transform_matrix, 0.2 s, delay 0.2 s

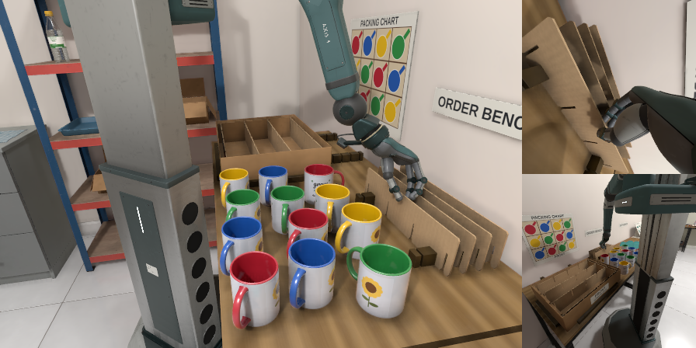R 111 -618 87, -39 -30 -87, 64 -76 -3, 10, tips 15 34 124, 21 59 125, 4 59 125. Base. Camera -602 -676 442, 77 49 -41, 51 -86 -5
matrix: 0.656 0.644 -0.394 0.111 0.570 -0.764 -0.301 -0.618 -0.495 -0.027 -0.868 0.087; gripper: 0.010; thumb: 0.015 0.034 0.124; index: 0.021 0.059 0.125; middle: 0.004 0.059 0.125
base: 0.000 0.000 0.000

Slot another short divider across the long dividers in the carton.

matrix: 0.653 0.644 -0.398 0.109 0.576 -0.764 -0.292 -0.617 -0.492 -0.039 -0.870 0.084; gripper: 0.000; thumb: 0.015 0.039 0.125; index: 0.021 0.052 0.125; middle: 0.005 0.052 0.125
